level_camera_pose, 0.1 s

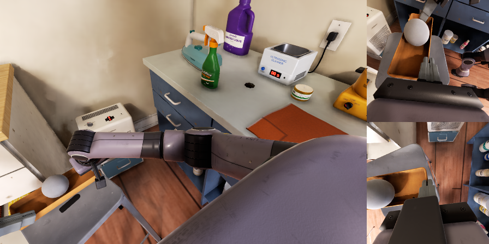R -304 511 336, -30 91 30, 70 0 71, 2. L -419 504 170, 58 57 58, 71 -1 -70, 2. Head -35 42. Camera 1260, 0 67 74, 100 0 0
R424628334470591530570500571002 L395626292558557558571499430002 E500500

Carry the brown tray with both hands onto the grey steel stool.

R423637334470591530571500570000 L395636292558557558571499430000
